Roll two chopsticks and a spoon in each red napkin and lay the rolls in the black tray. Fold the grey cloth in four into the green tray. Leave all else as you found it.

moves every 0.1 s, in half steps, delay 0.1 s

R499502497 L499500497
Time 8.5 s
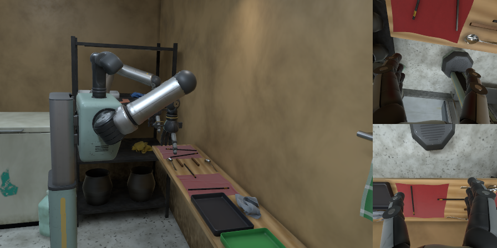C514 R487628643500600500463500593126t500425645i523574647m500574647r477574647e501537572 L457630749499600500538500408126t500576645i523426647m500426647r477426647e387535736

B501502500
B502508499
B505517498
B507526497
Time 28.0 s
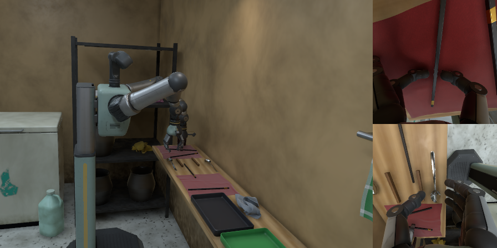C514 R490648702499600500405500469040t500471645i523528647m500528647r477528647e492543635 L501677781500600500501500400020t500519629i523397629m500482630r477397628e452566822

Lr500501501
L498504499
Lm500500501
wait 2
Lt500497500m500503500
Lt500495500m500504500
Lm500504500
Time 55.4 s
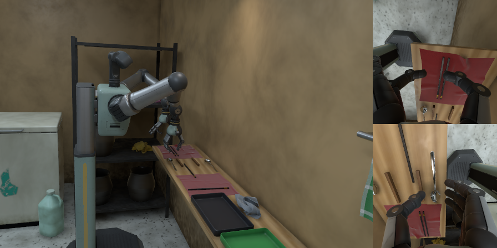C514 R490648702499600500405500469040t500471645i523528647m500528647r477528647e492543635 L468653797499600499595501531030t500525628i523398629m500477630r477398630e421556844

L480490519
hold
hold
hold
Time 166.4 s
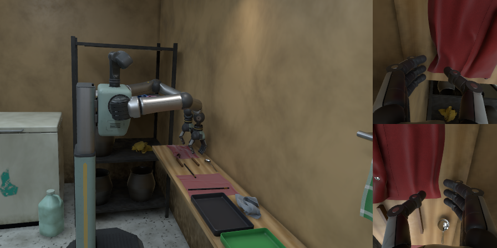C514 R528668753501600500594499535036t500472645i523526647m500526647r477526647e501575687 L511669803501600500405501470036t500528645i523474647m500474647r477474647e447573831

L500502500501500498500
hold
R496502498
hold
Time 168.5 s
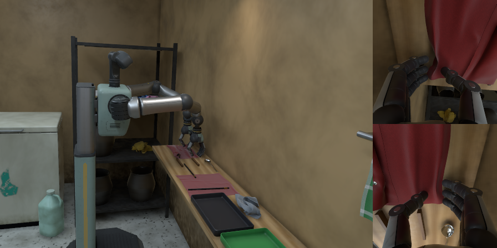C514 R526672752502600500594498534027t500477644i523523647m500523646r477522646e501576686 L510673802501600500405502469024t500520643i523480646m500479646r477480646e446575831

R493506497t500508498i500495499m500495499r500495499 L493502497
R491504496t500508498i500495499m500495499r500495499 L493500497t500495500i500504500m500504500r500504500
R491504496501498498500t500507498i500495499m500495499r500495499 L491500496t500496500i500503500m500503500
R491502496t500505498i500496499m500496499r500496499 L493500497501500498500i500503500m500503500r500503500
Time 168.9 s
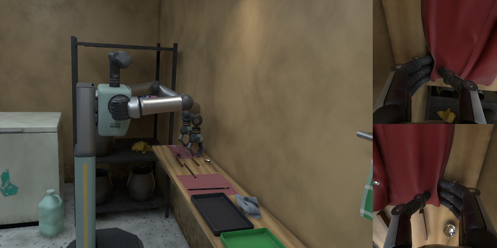C514 R524672752502600500594498534015t500485642i523518646m500518645r477517645e502576685 L508673802502600501405502469012t500513642i523485645m500484645r477485645e445575833

R493502497501500498500t500504499i500496500m500496500r500496500 L493500497t500497500i500503500m500503500r500503500
R493502497i500497500 L493500497t500504503i500499501m500500501r500499501
Rt500503500i500498500m500498500r500498500 L493500497t500501503i500502501m500502501r500502501
R495502497t500503500i500497500m500498500r500498500 Lm500503501
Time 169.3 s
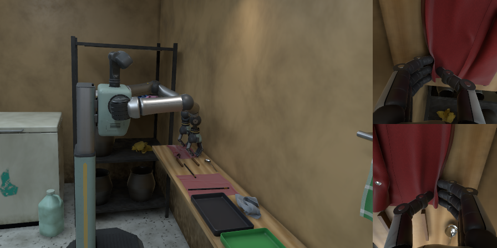C514 R523672751503600501594497534007t500489641i523514645m500514645r477514645e502576683 L507673802503600501405503469008t500512642i523487645m500486646r477487645e444575833

Rm500498500r500497500 L496502498t500501502i500500501m500501501r500501501
Rt500502500i500497500m500497500 Lt500498500i500501500m500501500r500501500
Rt500502500r500497500 Lt500493498i500504499m500504499r500504499
Rt500503500i500497500m500497500 L498504499t500491496i500506498m500506498r500506498
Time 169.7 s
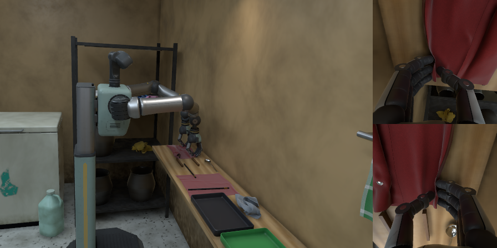C514 R522672751503600501594497534002t500492641i523511645m500512645r477511645e502576683 L506673801503600501405503469006t500511644i523488646m500488647r477488646e444575833

R496502498r500498499 Lt500492496
Rt500503499m500496499r500498499 Lt500494497i500504499m500505498r500504499
Rt500504499i500498500m500495499r500498500
Rr500498500
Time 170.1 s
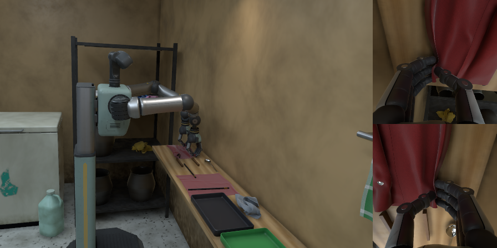C514 R522672751503600501594497534000t500494642i523508645m500511646r477508645e502576683 L506673801503600501405503469000t500507643i523494645m500490646r477494645e444575833

Lt500494498
Ri500498499m500495499r500498500
Rt500504499
L496500498i500501500
R496500498 L496498498
R495494497500498500500i500499500m500494498r500499500 L496494498
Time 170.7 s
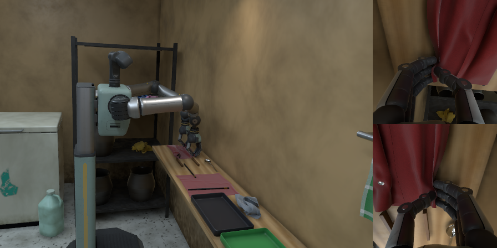C514 R522672751503600501594497534000t500494642i523507644m500511646r477506645e502576683 L506673801503600501405503469000t500506643i523495645m500489646r477495645e444575834

R495488496500496500500t500504498 L495488497t500494497r500501500
R495484496i500499500 L493484497m500507498
R493484497500496500500t500505498i500499500r500499500 L494484495
R493488497 L495486496e498486499
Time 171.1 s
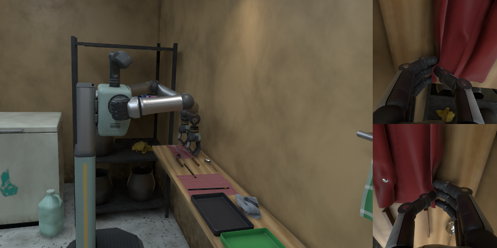C514 R521669751503600501593497536000t500494642i523506644m500511646r477505645e502574682 L505670801503600501405503469000t500506643i523495645m500489646r477495645e443573834

R496494498i500499500
Rm500493498
Ri500499500 L496502498
hold
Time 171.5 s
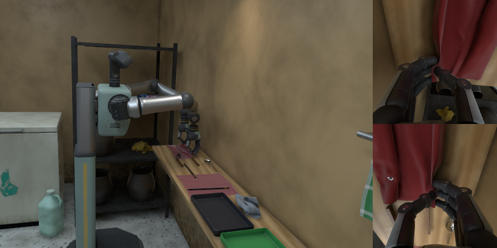C514 R521668751503600501593497537000t500494642i523505644m500511646r477504645e502573682 L505669801503600501405503469000t500506643i523495645m500489647r477496645e443572834

Rr500499500
hold
R499500497i500499500
hold
Rt500506498
Rm500492498
hold
Ri500499500r500499500
hold
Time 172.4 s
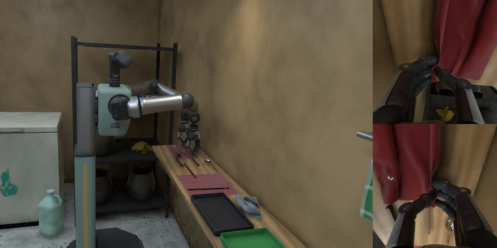C514 R521668751503600501593497537000t500494643i523503645m500511647r477503645e502573682 L505669801503600501405503469000t500506643i523495645m500489647r477496645e443572834

Rt500507497m500491497
Ri500498500
hold
Rr500499500
hold
Ri500499499
R495496497500498500500m500490497 L495496497
R489488495500496500500 L491490496500502500500
R486482493500494500500 L485484495
R483480494500492500500 L481480493500502500500
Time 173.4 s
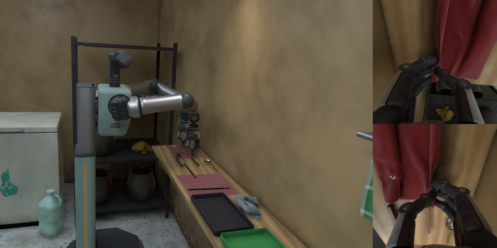C514 R519666750503600501592497539000t500494644i523503645m500511648r477502645e502572681 L504667801503600501405503470000t500506643i523495645m500489647r477496645e441571835

R479480492500490500500e498476490 L481480493500504500500
R477482492500492500500 L482482491500504500500e489478504
R477484492500492500500 L480486491501504498500e491474500
R476486491500490500500 L477486492501504498500e491478500
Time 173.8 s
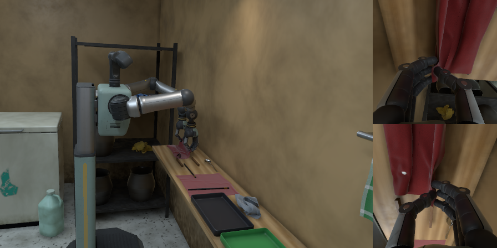C514 R516662749503600501590497544000t500494644i523503645m500511648r477502645e502568679 L500663799503600501404503472000t500506643i523495645m500489647r477496645e439568836

R474486490501490498500e494470493 L476488491500504500500e487482505
R471486491499490497500e493464492 L474490490500506500500
R469488490499490497500e496476489 L471490491501506498500
R468492489501490498500 L473492492502506496500
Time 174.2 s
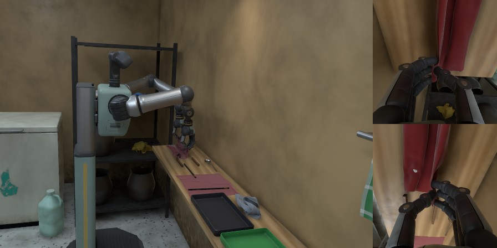C514 R511659748504600501586496551000t500494644i523503645m500511648r477502645e501563677 L495661798504600501403504476000t500506643i523495645m500489647r477496645e436564837

R468494487501490498500 L474494490502506496500
R470494488499490497500 L474496490501506498500
R472498489499488497500 L474500490501506498500
R469502490501488498500 L473502492501506498500
